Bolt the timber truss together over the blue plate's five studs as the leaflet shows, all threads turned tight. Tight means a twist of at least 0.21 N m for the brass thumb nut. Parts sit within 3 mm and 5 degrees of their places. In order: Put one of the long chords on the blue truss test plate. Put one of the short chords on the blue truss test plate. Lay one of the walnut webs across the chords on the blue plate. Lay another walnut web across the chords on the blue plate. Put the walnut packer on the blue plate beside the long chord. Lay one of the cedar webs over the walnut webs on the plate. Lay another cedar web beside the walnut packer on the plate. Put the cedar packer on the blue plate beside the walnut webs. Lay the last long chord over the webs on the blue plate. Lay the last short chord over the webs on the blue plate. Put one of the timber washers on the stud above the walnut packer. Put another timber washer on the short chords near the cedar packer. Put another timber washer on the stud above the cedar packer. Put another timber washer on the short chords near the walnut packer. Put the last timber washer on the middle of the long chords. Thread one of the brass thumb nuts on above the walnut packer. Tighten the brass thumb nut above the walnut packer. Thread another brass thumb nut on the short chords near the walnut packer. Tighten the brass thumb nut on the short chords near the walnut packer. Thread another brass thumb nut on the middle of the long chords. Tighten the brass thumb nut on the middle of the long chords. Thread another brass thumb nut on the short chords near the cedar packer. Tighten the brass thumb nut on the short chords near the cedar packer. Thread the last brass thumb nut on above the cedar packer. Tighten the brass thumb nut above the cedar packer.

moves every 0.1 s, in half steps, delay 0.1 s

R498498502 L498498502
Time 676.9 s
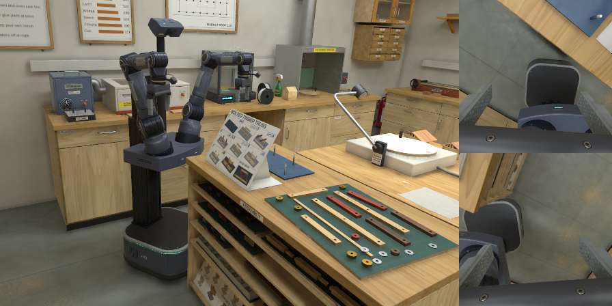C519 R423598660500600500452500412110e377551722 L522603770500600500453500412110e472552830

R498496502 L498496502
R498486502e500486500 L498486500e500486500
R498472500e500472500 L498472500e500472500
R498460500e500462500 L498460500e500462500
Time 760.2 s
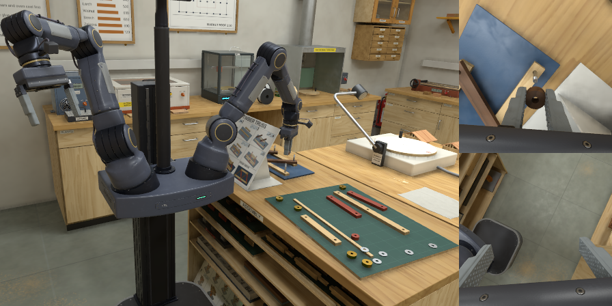C519 R394561472535591480452500413110e381519560 L572640653500600500452500412023e540527608

hold
L500514500
L500532500
L500540500
L500538498
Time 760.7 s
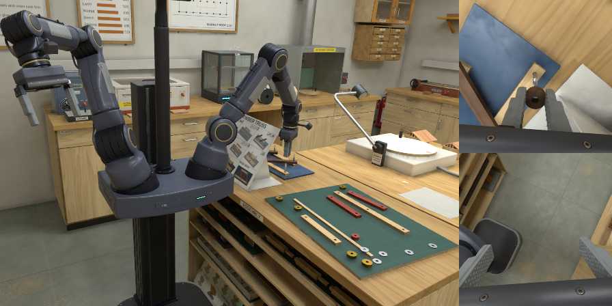C519 R394561472535591480452500413110e381519560 L572644653499600500452500412023e543529609

L500530498
L498524500
L498518500
L500516500
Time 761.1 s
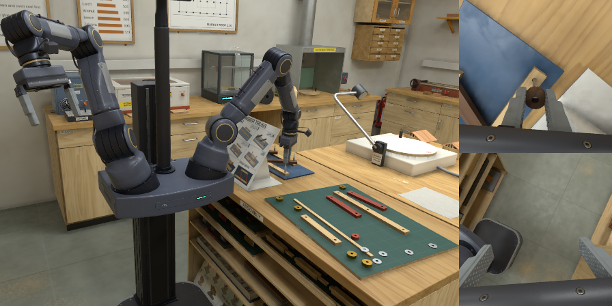C519 R394561472535591480452500413110e381519560 L572651653499600500452500412023e547532610

L500514502496500501500
L499512504491500504500
L498510502
L500508502
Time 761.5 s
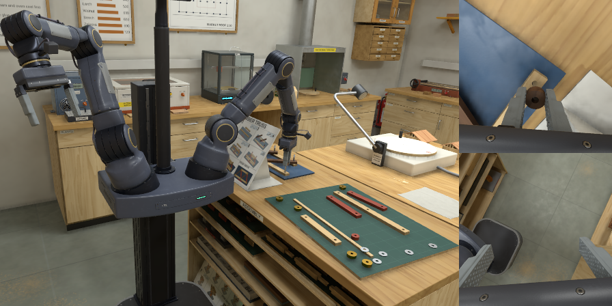C519 R394561472535591480452500413110e381519560 L573654653498600496452495412023e549535612

L502506502
L504504499
L502504502
L500506502
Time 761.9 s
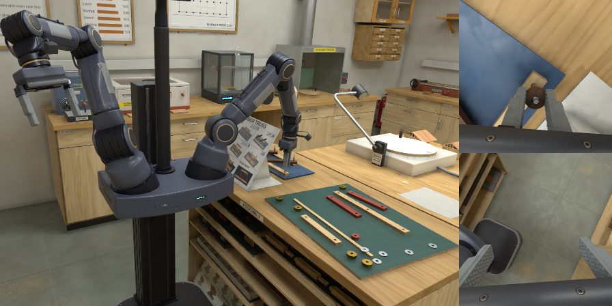C519 R394561472535591480452500413110e381519560 L573655653497600496452495412023e550536612

hold
hold
hold
L498510500505500497500
